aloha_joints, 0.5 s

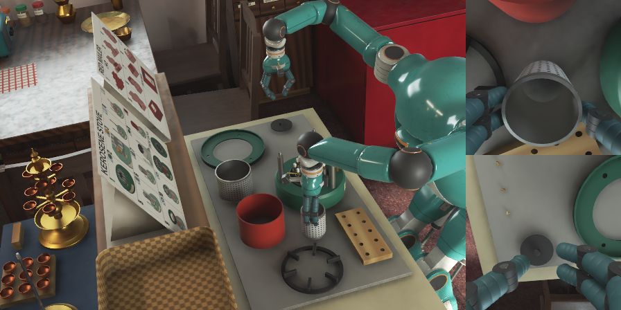R joints 115 104 -69 112 109 -98 41, 437 -377 200, 0 -1 -100, 100 -7 0, 25, tips 0 -22 146, 12 20 147, -12 20 147. L joints 132 60 -98 104 -73 75 -52, 504 117 98, -1 0 -100, -49 -87 0, 62, tips 0 39 145, 12 -40 146, -12 -39 147. Torso joints 356. Base. Camera 929 1283 1245, -15 -79 -60, -96 26 -11
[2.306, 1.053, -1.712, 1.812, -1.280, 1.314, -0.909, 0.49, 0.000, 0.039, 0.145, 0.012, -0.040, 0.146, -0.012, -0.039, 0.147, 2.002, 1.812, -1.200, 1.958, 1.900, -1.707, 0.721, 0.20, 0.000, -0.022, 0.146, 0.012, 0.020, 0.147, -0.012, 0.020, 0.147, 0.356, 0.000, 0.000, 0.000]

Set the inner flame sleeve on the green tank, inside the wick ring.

[2.466, 0.984, -1.640, 1.732, -1.125, 1.462, -0.877, 0.38, 0.000, 0.026, 0.143, 0.012, -0.027, 0.145, -0.012, -0.028, 0.146, 2.000, 1.812, -1.201, 1.958, 1.900, -1.705, 0.720, 0.20, 0.000, -0.022, 0.146, 0.012, 0.020, 0.147, -0.012, 0.020, 0.147, 0.356, 0.000, 0.000, 0.000]
